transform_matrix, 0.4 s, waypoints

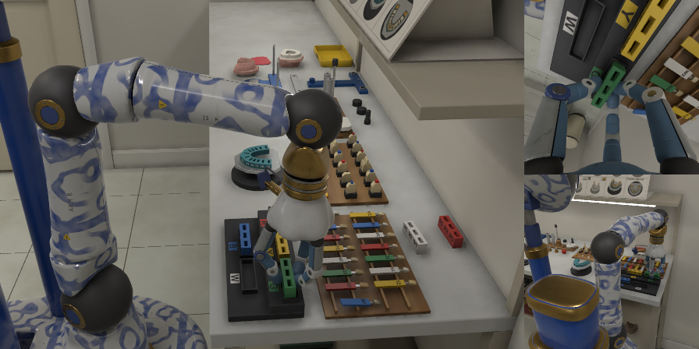R 370 -70 50, -5 0 -100, 100 1 -5, 11, tips 0 -23 147, 8 5 145, -6 5 145. Base. Camera 285 -687 596, 5 85 -52, 100 -6 0
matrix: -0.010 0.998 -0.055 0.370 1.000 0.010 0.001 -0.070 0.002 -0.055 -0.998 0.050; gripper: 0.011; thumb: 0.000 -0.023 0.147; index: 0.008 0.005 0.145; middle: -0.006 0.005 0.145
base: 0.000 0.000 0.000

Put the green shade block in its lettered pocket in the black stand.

matrix: -0.010 0.998 -0.056 0.369 1.000 0.010 0.002 -0.070 0.002 -0.056 -0.998 0.049; gripper: 0.020; thumb: 0.000 -0.028 0.147; index: 0.014 0.009 0.145; middle: -0.011 0.008 0.146
